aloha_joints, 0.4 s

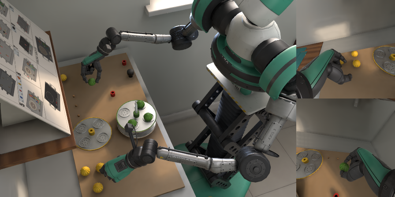R joints 4 28 13 105 35 -68 29, 505 -363 125, 19 38 -91, 90 -43 1, 17, tips 15 24 124, 15 68 125, 6 43 69, -10 41 61, -22 40 55. L joints 39 24 -47 82 32 -52 53, 584 49 81, 2 -42 -91, -100 -7 0, 28, tips 15 -17 124, 15 -76 126, 7 -44 74, -10 -41 66, -22 -39 59. Torso joints 377. Base. Camera 718 609 1152, -29 -57 -77, -89 45 0
[0.679, 0.425, -0.819, 1.438, 0.559, -0.913, 0.923, 0.29, 0.015, -0.017, 0.124, 0.015, -0.076, 0.126, 0.007, -0.044, 0.074, -0.010, -0.041, 0.066, -0.022, -0.039, 0.059, 0.062, 0.488, 0.231, 1.828, 0.610, -1.184, 0.504, 0.17, 0.015, 0.024, 0.124, 0.015, 0.068, 0.125, 0.006, 0.043, 0.069, -0.010, 0.041, 0.061, -0.022, 0.040, 0.055, 0.377, 0.000, 0.000, 0.000]

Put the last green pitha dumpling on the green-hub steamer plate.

[0.786, 0.356, -0.807, 1.160, 0.631, -0.818, 0.811, 0.29, 0.015, -0.017, 0.124, 0.015, -0.077, 0.125, 0.007, -0.044, 0.074, -0.010, -0.041, 0.066, -0.021, -0.039, 0.058, -0.012, 0.474, 0.131, 1.984, 0.710, -1.221, 0.400, 0.02, 0.015, 0.028, 0.123, 0.015, 0.064, 0.125, 0.006, 0.043, 0.069, -0.010, 0.041, 0.061, -0.022, 0.040, 0.055, 0.376, 0.000, 0.000, 0.000]
